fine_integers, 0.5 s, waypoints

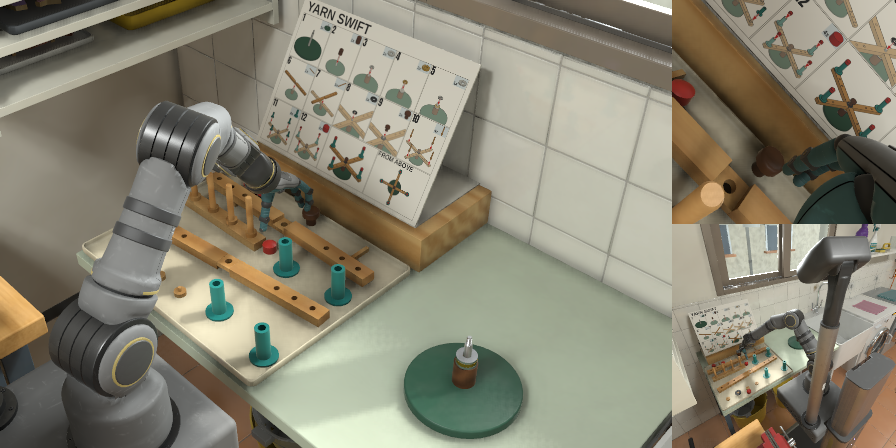R 543 207 73, 0 0 -100, 100 -2 0, 81, tips 13 -9 104, 18 88 105, 3 88 105. Base. Camera -265 -717 991, 57 56 -61, 70 -72 0
54269,20665,7258,-22423,-21984,12,8060,1253,-933,10353,1800,8756,10475,312,8838,10531,0,0,0

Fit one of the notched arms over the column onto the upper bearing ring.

54269,20665,3658,-22430,-21960,-21,7318,1253,-133,10453,1800,8156,10575,312,8338,10531,-4,-15,-4
